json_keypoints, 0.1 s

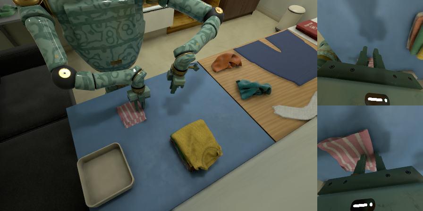R 362 52 18, 22 -8 -97, -6 99 -10, 27. L 393 223 142, -4 -13 -99, 96 -27 0, 19. Base. Camera 837 -35 746, -52 22 -83, 36 93 2
{"right": {"points": [334.9, 62.1, 134.6, 363.4, 29.2, 20.4, 360.4, 75.5, 15.8]}, "left": {"points": [397.7, 239.0, 261.3, 412.0, 218.2, 142.4, 374.5, 228.6, 142.4]}, "base": [0.0, 0.0, 0.000]}

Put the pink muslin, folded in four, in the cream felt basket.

{"right": {"points": [335.2, 62.3, 131.8, 363.6, 29.4, 17.5, 360.6, 75.7, 13.0]}, "base": [-0.1, -0.1, 0.000]}
